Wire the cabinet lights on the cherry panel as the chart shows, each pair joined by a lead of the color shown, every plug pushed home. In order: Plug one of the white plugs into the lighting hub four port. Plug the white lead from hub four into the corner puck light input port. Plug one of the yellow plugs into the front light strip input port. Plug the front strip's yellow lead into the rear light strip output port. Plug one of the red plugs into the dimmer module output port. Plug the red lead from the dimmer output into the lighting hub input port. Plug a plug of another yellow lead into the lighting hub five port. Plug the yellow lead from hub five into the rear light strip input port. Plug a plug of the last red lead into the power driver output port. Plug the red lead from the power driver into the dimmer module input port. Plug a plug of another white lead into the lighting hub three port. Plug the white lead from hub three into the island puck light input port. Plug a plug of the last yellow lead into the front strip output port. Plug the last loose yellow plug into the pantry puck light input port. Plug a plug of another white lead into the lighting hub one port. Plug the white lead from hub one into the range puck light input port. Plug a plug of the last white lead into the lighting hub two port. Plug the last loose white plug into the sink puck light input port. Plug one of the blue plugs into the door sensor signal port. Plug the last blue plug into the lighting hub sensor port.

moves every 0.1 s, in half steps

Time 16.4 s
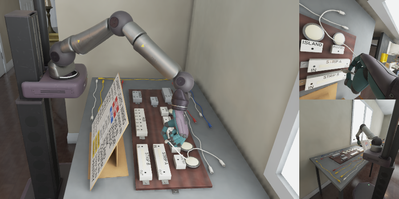C528 R518652448435575489566549443001t517535607i519556608m507545563r490543555l478542551e471559517

R380470509462514517500
R394480568462506513500
R415490610462498511500
R439500639462490507500
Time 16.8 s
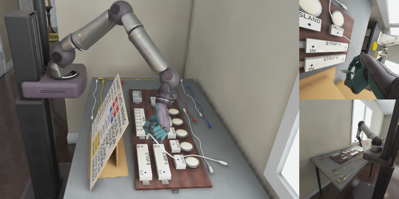C528 R501648453429567478559540430001t517535607i519556608m507545563r490543555l478542551e470550534

R456510653462484503500
R470518657460480499500
R478524658460478495500
R486534654458476491500
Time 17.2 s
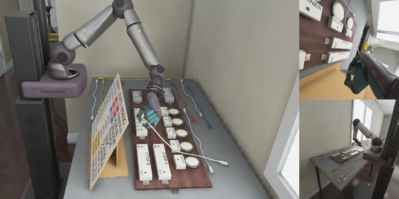C528 R496650477432559457566524429001t517535607i520556608m507545563r490543555l478542551e468551565

R492542650458478485500
R497552634462480481500
R501558612466484479500
R502558584472488481500
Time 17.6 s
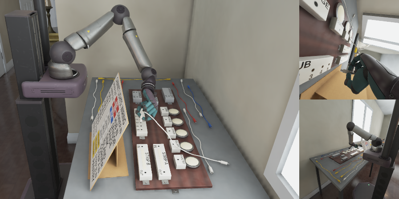C528 R495658499443553437575503434001t517535607i520556608m507545563r490543555l478542551e461566596

R503552560480490484500
R501536536488494490500
R500520518t500506497i500494497
Rt501504498i500496498r500500501
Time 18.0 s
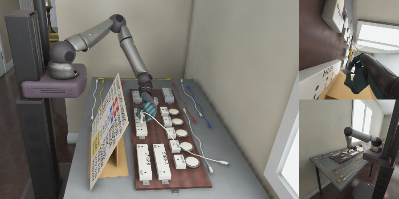C528 R496665506450551430578491438001t517535607i519556608m507545563r490543555l478542551e457578607

Rm500499501r500499502l501499501
Rm500499502l501499502
Rt500504498r500499502
R498500500i501495497
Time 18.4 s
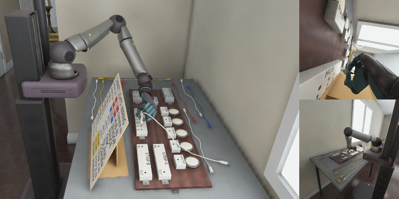C528 R496665507450551430578491438000t518535607i519556609m507544565r490542558l479541552e457578608

R496502500502500502500
R496506502502500504500
R496510500t500505498r500500499
R496512500r500501499
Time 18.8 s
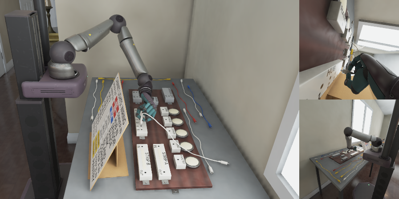C528 R496666507449551431578493438001t517535607i519556608m507544565r490542558l479541553e457578607

R496514498m500500499l500500499
R498512498
hold
hold
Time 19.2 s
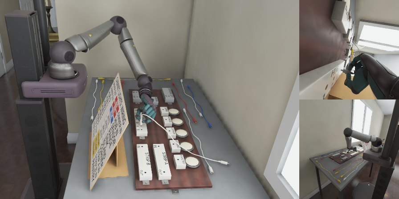C528 R496668507449550431578493438000t517535607i519556608m507544564r490543557l478541552e458580607

Rr500500499l500501500
Ri501494497
Rt501506497m500501499l500501499
Rt501508496i501492495
R498502498t502515492i502486491m500500501r500500501l501499501
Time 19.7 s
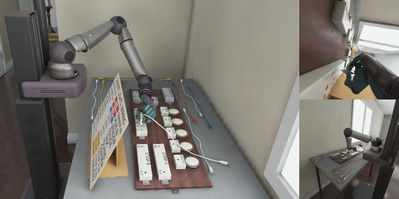C528 R496668507449551431578493438001t517535606i519556608m507545563r490543557l478542551e458580607

Rt503522486i504480485
R498504498t504524484i505478483m500499500r499500500l501500500
Rt504523485m500500499r500500499
R498506500l500501499
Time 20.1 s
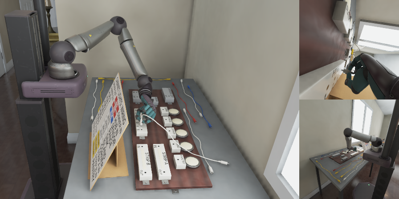C528 R496668507449551431578493438000t517536606i519556609m507544564r490543557l478542551e458580607

R498506500m500501499
R498506500r500501499
hold
hold
R498510500
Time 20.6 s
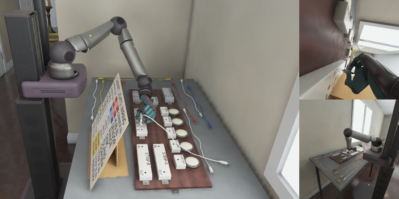C528 R496669507449551431578493437000t517536606i518556609m507545563r490543556l478542551e458580607

R498514500
R498516500
R500518502
hold
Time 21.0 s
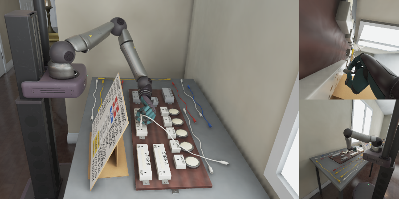C528 R496670507449551431578493437000t516536606i518556609m507545563r490543556l478542551e458582607

R500514502
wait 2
R500504500t504517490i504482487
R498500500500500500500t501506497i501493496
R498498498t500499500i500501500
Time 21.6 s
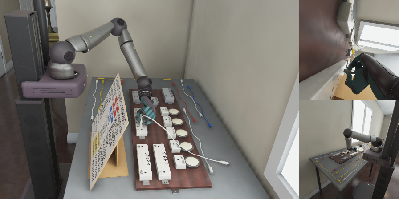C528 R496670507449551431578493437000t516536606i518556609m507545563r490543556l478542551e458582608

R500496502t500496501i500503500
R510488512t500495501i499505500
R523476529t501490500i499511499m500499505r500498503l501498502
R541462551t501494501i499508499m500498507r500499503l500499502e490460494
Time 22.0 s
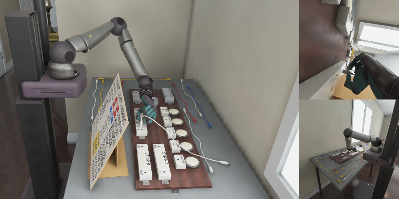C528 R497669509449550431578493437009t516530607i518562609m507545564r490543557l478542551e458581608

R552452565500502498500t501497499m500498507r500498506l501498506e490450490
R553452557508508492500m500500506r500499503l500499504e496444480
R545458539516514484500i500499500e505442468
R543460523527522477500m499500503r500500502l500500502
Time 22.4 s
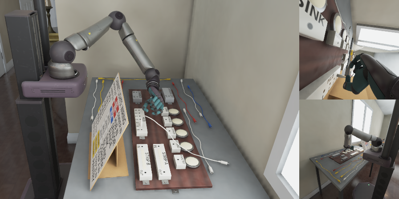C528 R506662519448554434575492435013t517527606i517567608m507544572r490541562l478540556e457572605

R548458515533530471500
R556452509537536463500r500500502
R562448503539540457500t500502501r500499503l501500502
R568448500539542453500t501503499i501496498r500499502l501500501
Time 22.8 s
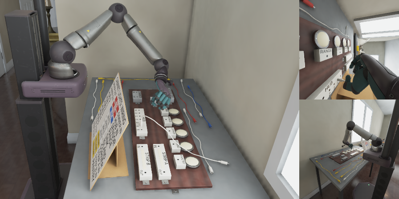C528 R514656522451575456561493421013t517527606i517566608m506543574r490541564l479539558e459561595

R572450494537542449500t500502500i500497500r500499502l500500501
R574456490533542447500t501504498i501495498m500500499r500500499
R574464486529542447500t500500501i500500501m500500501r500500501
R568476484523540449500t501503499i501496498m500501499r500500499l500500499
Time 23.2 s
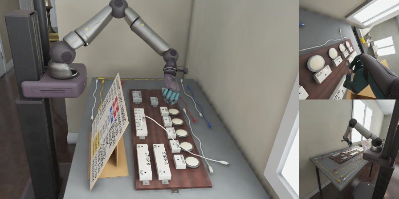C528 R527649522468593482538495408007t518531605i518563607m506543573r490540565l478539559e461554585

R560492485519536454500t500499501i500501501m500501501r500500501l501500500
R544508487513528460500
R530518491509522468500i499502501
R516516494504514480500
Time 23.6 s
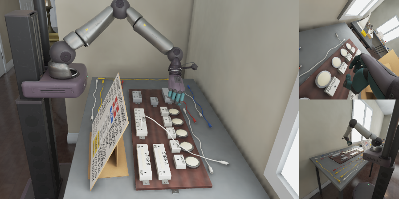C528 R536650521488599494520497402008t518530606i518564608m506544574r490540566l479539559e464554582

hold
hold
hold
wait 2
R498492498
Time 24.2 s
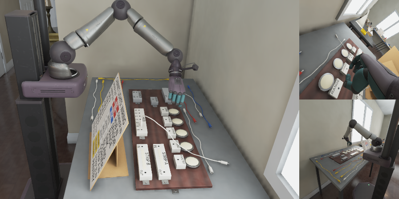C528 R537651521492600495517497401009t518530606i518564608m506544574r490540566l479539559e465555582

R498480498e500482500
R498462498e500464500
R498448500e500450500
R498436500e498442500
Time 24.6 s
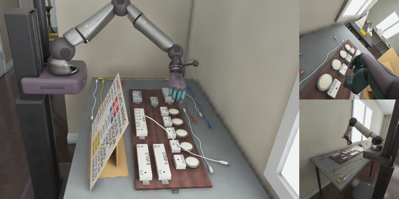C528 R537645521492600495517497402009t518530606i518564608m506544574r490540566l479539559e464551582

R498434498e498440500
R498432498e498438500
R498438498e500440500
R498438498e500440500
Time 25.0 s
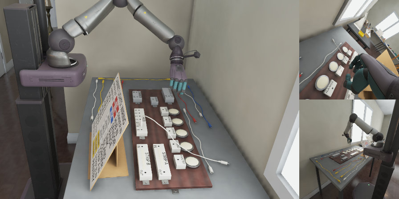C528 R537634521492600495517497402009t518530606i518564608m506544574r490540566l479539559e464541582

R498440498e502442500
R498440498e502442500
R498438498e500440500
R498438498e500442500
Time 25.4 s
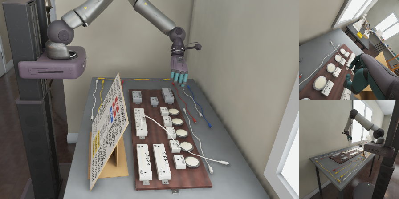C528 R537625521492600495517497402009t518530606i518564608m506544574r490540566l479539559e464531582

R498442498e500444500
R498446498e502446500
R498454498e506450500
R498466498e506462500
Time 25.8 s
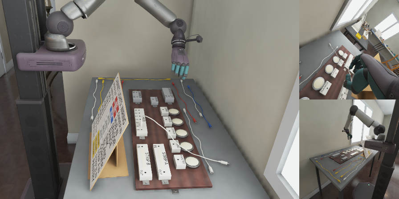C528 R537616521492600495517497402009t518530606i518564608m506544574r490540566l479539559e464522582

R498482498
hold
hold
hold
B500498500
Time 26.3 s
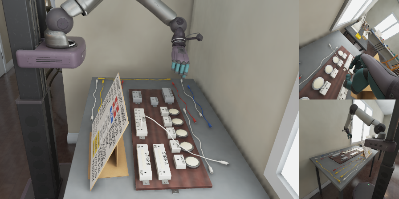C528 R537615521492600495517497402009t518530606i518564608m506544574r490540566l479539559e464519582

B502490500
B506478500
B509465501
B511454501
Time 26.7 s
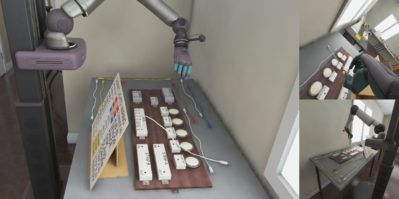C528 R540615513492600495517497402009t518530606i518564608m506544574r490540566l479539559e468519573

B513446501
B514441501
B514440501
B514442501
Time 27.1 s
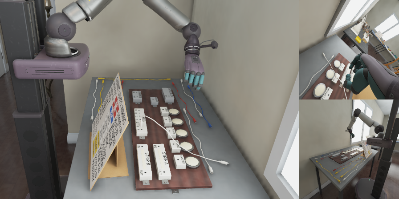C528 R549615488492600496517497402009t518530606i518564608m506544574r490540566l479539559e476519550

B513447501
B511455501
B509465501
B506476501
